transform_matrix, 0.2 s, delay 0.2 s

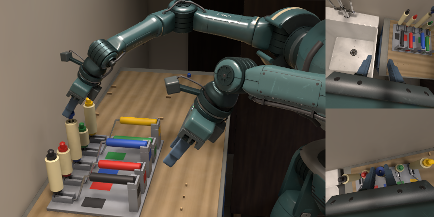R 652 -366 219, 48 -27 -84, -50 -87 0, 24. L 506 84 323, 44 -31 -84, -58 -82 0, 44. Base. Camera 758 752 807, -29 -83 -48, -94 34 -2
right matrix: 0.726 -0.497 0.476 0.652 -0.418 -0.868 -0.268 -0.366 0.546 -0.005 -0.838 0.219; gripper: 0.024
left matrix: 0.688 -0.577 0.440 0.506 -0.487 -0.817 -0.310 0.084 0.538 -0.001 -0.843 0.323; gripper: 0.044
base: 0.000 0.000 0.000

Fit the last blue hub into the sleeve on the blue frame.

right matrix: 0.726 -0.497 0.476 0.652 -0.418 -0.868 -0.268 -0.366 0.546 -0.004 -0.838 0.210; gripper: 0.000
